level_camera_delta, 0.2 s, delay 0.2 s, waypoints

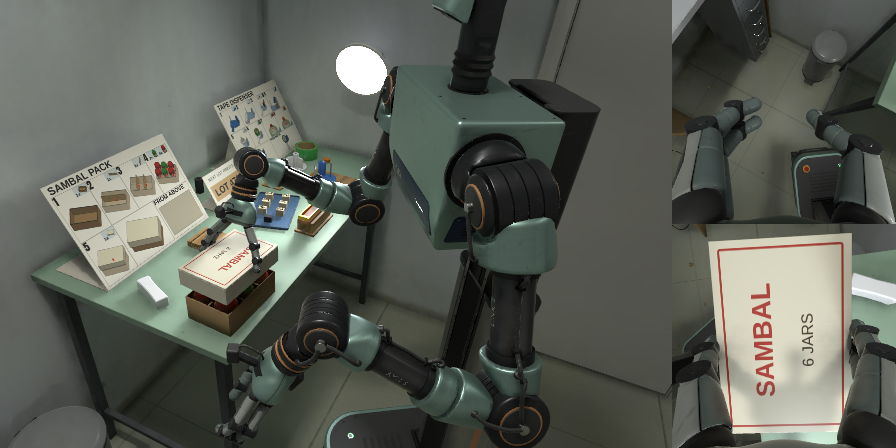R -217 698 927, -19 91 -36, -88 1 48, 126, tips 0 -78 144, 12 76 145, -12 77 145. L -125 659 473, -57 82 -2, -2 0 100, 50, tips 0 34 145, 12 -32 146, -12 -33 147. Base. Camera 847, 3 54 84, 100 -6 0

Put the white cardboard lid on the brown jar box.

R500500496500497501497t500520506i500484505m500483506 L500500500500500500499t500499500i500500500m500500500 B500500500
